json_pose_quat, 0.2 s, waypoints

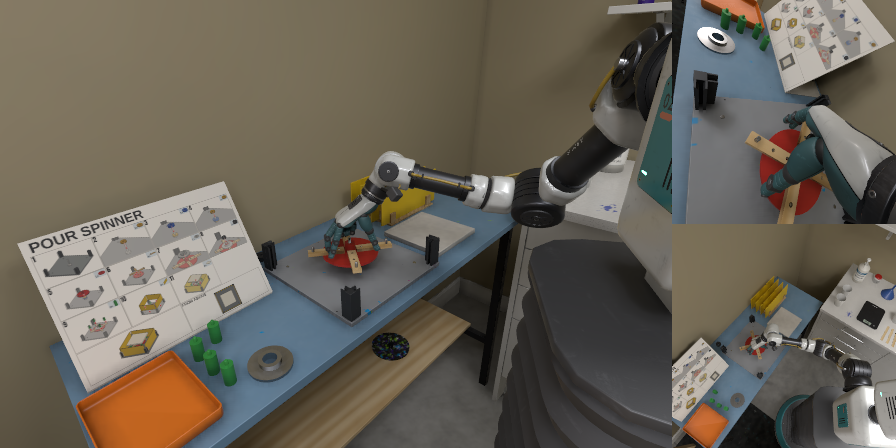R 468 -417 92, -3 0 -100, 92 39 -3, 96, tips 15 -11 123, 23 105 125, 6 103 126, -10 40 66, -21 39 59. Base. Camera 253 397 573, 27 -86 -44, -96 -28 -5
{"arm": {"position": [0.468, -0.417, 0.092], "rotation": [0.014, -0.553, -0.833, 0.009], "gripper": 0.096, "thumb": [0.015, -0.011, 0.123], "index": [0.023, 0.105, 0.125], "middle": [0.006, 0.103, 0.126], "ring": [-0.010, 0.040, 0.066], "little": [-0.021, 0.039, 0.059]}, "base": [0.000, 0.000, 0.000]}

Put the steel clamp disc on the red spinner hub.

{"arm": {"position": [0.468, -0.418, 0.093], "rotation": [0.014, -0.553, -0.833, 0.005], "thumb": [0.015, -0.012, 0.123], "index": [0.023, 0.104, 0.125], "middle": [0.006, 0.106, 0.126], "ring": [-0.010, 0.040, 0.065]}, "base": [0.001, 0.000, 0.000]}
